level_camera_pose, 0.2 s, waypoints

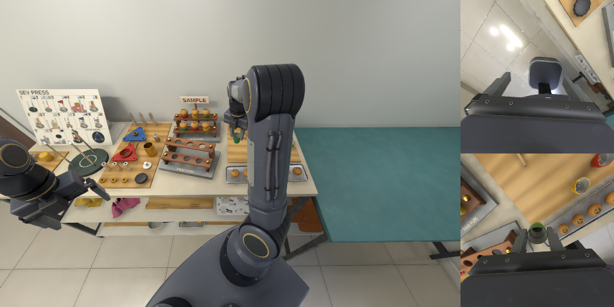R 32 521 543, 1 100 0, 86 -1 -51, 40. L -406 438 163, 0 100 0, 75 0 66, 110. Base. Head -41 50. Camera 687, 0 77 64, 100 0 0
R508630386501600500586499449040 L399609291500600500575500566110 B500500500 E500500

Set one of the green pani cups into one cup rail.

R495629382501600500584499446037 L398609291500600500575500566110
